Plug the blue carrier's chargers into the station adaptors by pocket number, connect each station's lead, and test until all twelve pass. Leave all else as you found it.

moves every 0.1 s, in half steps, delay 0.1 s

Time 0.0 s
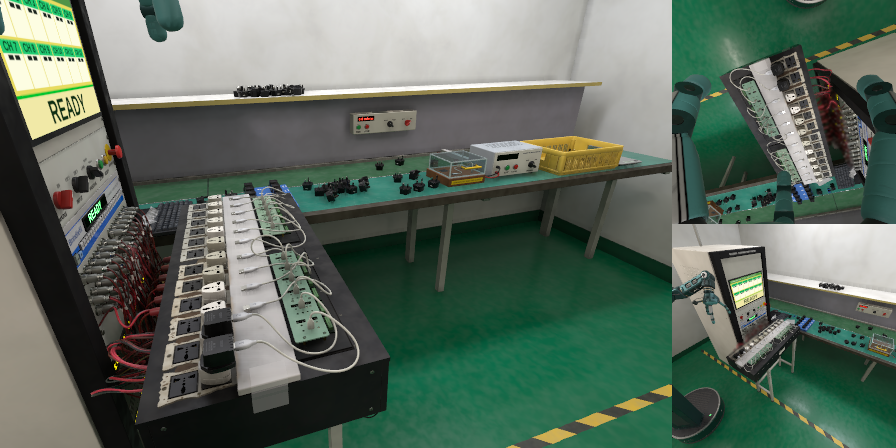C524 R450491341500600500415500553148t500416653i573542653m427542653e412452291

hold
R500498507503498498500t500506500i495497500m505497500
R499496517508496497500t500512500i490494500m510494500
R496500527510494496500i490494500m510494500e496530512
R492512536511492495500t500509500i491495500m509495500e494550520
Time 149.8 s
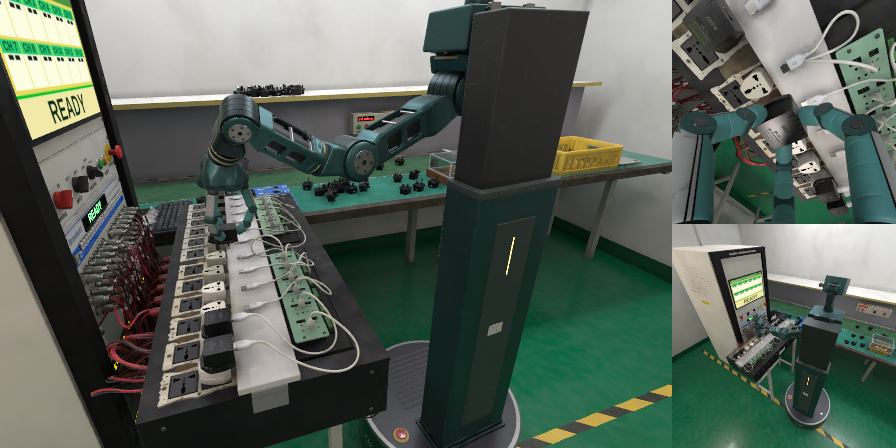C524 R440579420493600498574503433035t500472651i521512651m478513651e507549444

R475514521t499529485i477485486m531472474
R471516525498498501500t499529485i477485486m531472474
R473520524t499528486i477485487m531472475
R480520517t499528486i477485487m530472475
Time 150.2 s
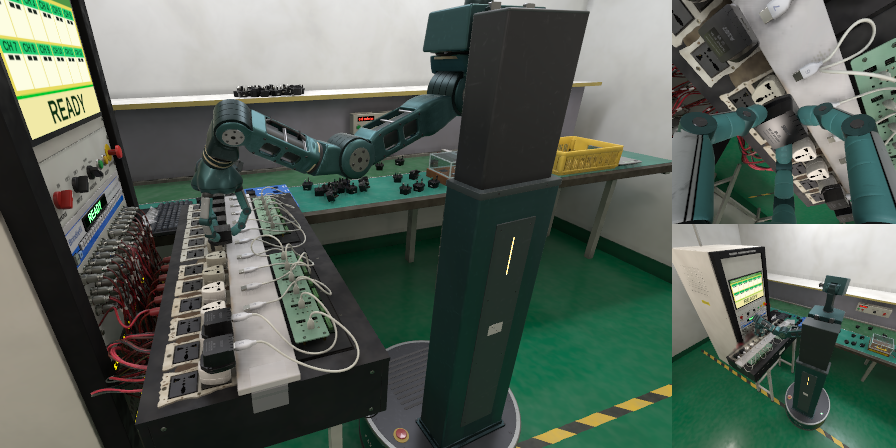C524 R435582424493600497574503433035t500472651i521512651m478513651e504548447

R491514508501500502500t499528486i477485487m530472475
R498508504t499528486i477485487m531472475
Rt499529485i477485486m531472474
R500500500t499528486i478485487m531472475
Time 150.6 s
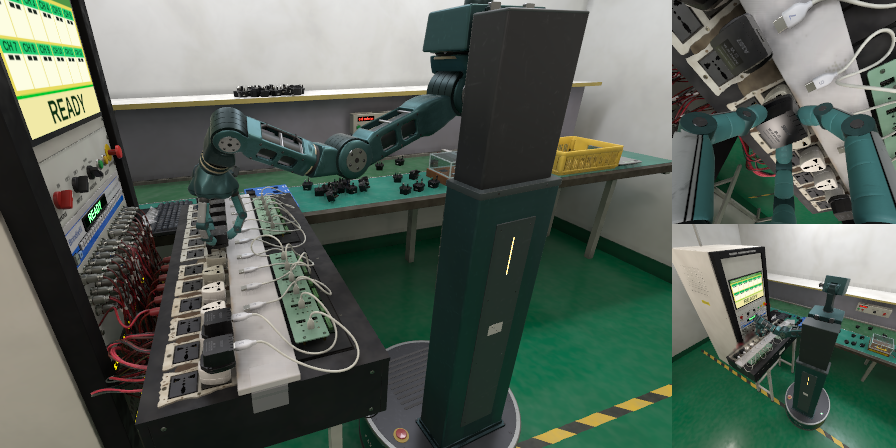C524 R433585426493600498574504433035t500472651i521512651m478513651e504549448

Rt499528486i478485487m530472475
Rt499528486i478485487m530472475
Rt499528485i478485487m531472474
R500500500t499528485i478485487m531472474
R501502502t499528485i478485487m530472474
R501506502t499528486i478485487m530472475
R500508500t499528486i478485487m530472475
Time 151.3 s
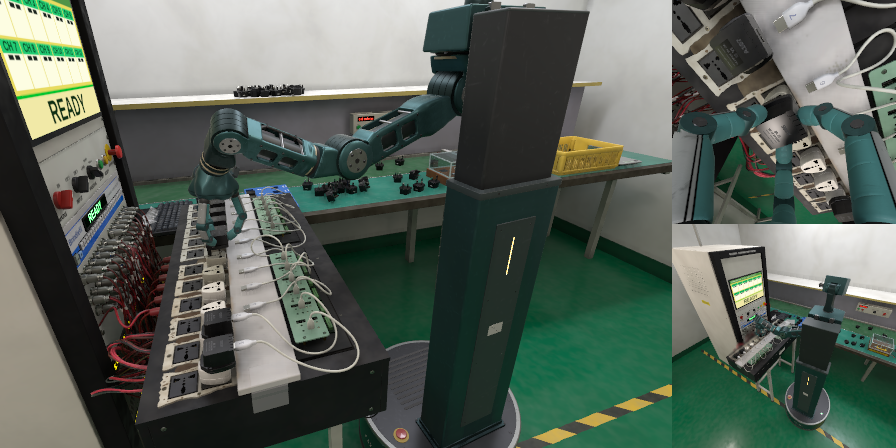C524 R433586426493600498574504433035t500472651i521512651m478513651e504549448

R500508500t499528486i478485487m530472475
R500508500t499528486i478485488m530472475
R500510500t499528486i478485488m530472475
R502508499t499528486i478485487m530472474
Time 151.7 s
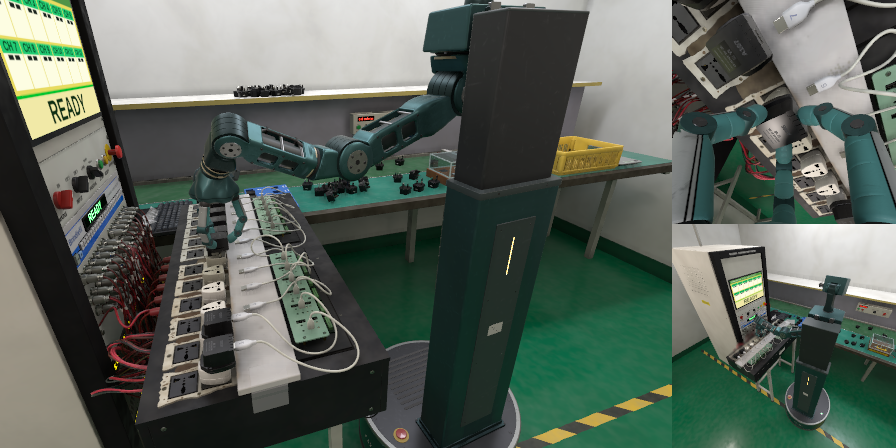C524 R433588426493600498574504433035t500472651i521512651m478513651e505550448

Rt499527486i478485487m530472475
Rt499527486i478485487m530472475
Rt499527486i478485487m530472475
Rt499528486i478485487m531471474
R500502500t499528486i478485487m531471474
R500508500t499528486i479485487m530471474
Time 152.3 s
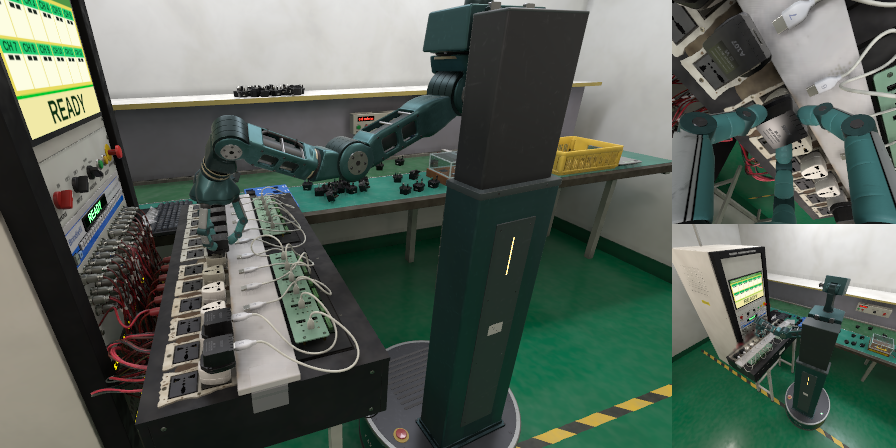C524 R433588426493600498574504433035t500472651i521512651m478513651e505550448

R500514500t499527486i479485487m530472475
R500520500t499527486i479485487m530472475
R500526500t499527486i479486488m530471475
R500528500t499527487i479486488m529472476
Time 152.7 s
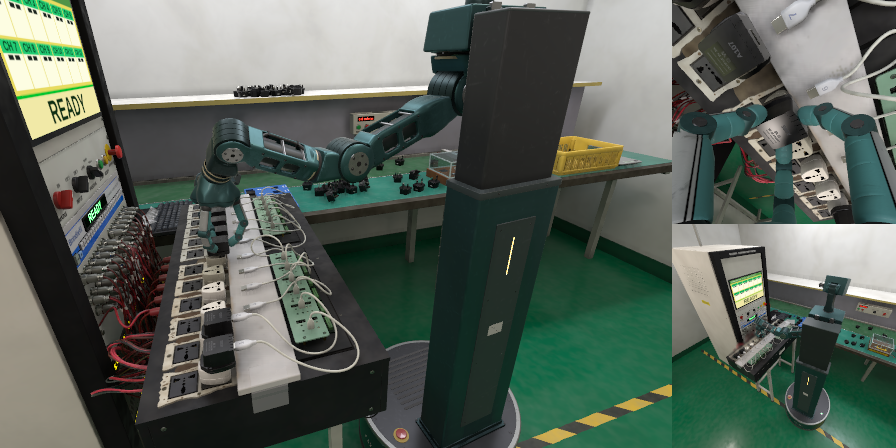C524 R433590426492600498574504433035t500472651i521512651m478513651e505551448

R500530500t499527487i479486488m528472477
R500530500t499527486i479486488m529472476
Rt500527488i468482478m533481479
R499518498
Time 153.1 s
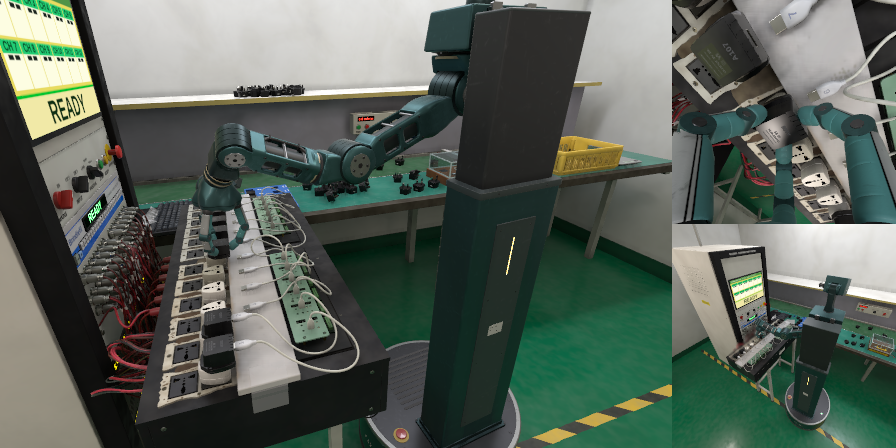C524 R433592426491600497574505433035t500472651i520512651m478513651e505552448

R499510498
R499504498
R500498500
hold
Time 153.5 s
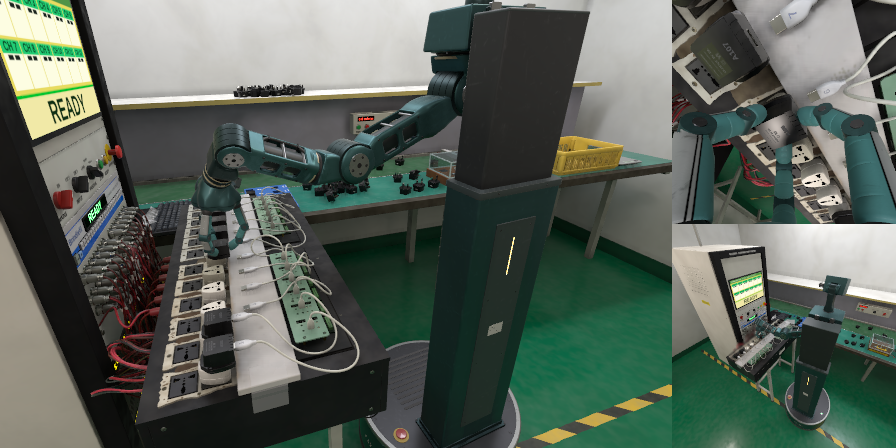C524 R433592426492600498574504433035t500472651i520512651m478513651e505552448

R500498500
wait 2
Rt500518492i479488488m523486487
Rt500504499i495497498m506497498
Rt500499500i501500500m499500500
Rt500499500
Rt500499500i501501500m499501500
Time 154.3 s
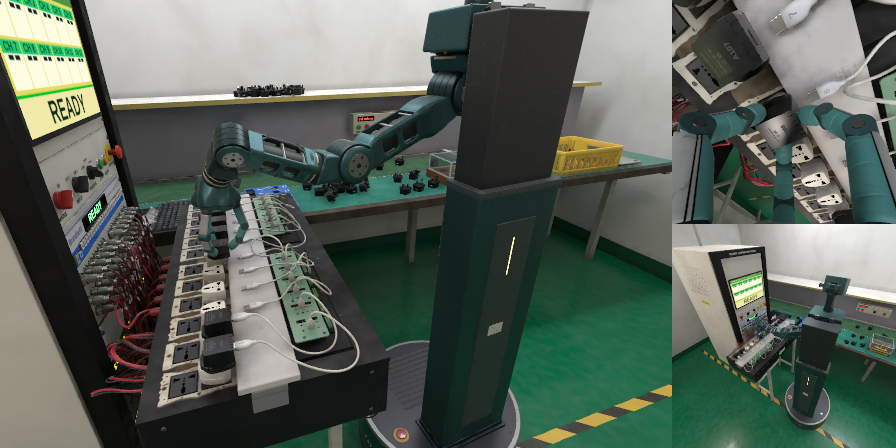C524 R433592426493600498574504433041t500469652i522513651m475514652e505552448

Rt500498500i501501500m499501500
Rt500498500i502501500m498501500
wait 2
Ri505503500m498501500
Rt500500501i505503501m497502501
Rt500499501
